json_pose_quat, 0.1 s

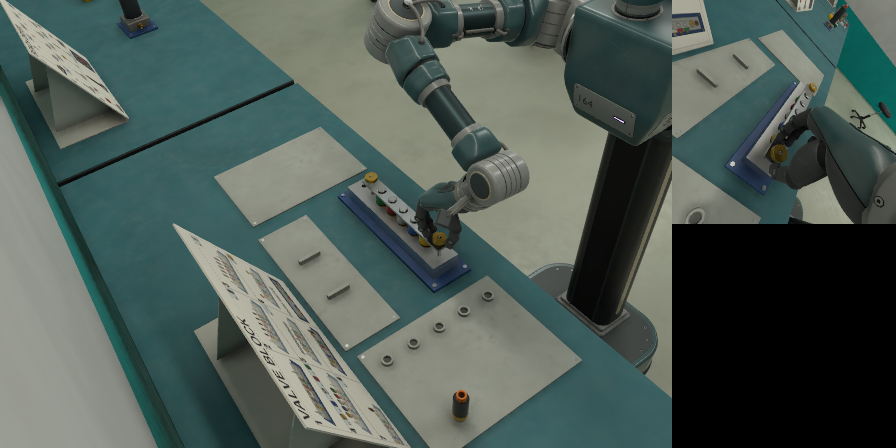R 453 -20 895, -1 0 -100, 14 -99 0, 33, tips 15 23 124, 24 70 126, 6 71 125, -10 40 66, -21 39 59. Base. Camera 957 577 1733, -31 -63 -71, -84 54 -11
{"arm": {"position": [0.453, -0.020, 0.895], "rotation": [0.002, -0.997, -0.070, 0.007], "gripper": 0.033, "thumb": [0.015, 0.023, 0.124], "index": [0.024, 0.070, 0.126], "middle": [0.006, 0.071, 0.125], "ring": [-0.010, 0.040, 0.066], "little": [-0.021, 0.039, 0.059]}, "base": [0.000, 0.000, 0.000]}

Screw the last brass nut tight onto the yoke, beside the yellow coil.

{"arm": {"position": [0.453, -0.021, 0.894], "rotation": [0.003, -0.950, -0.314, 0.003], "gripper": 0.032, "thumb": [0.015, 0.023, 0.125], "index": [0.024, 0.071, 0.126], "middle": [0.006, 0.070, 0.125], "little": [-0.021, 0.040, 0.058]}}
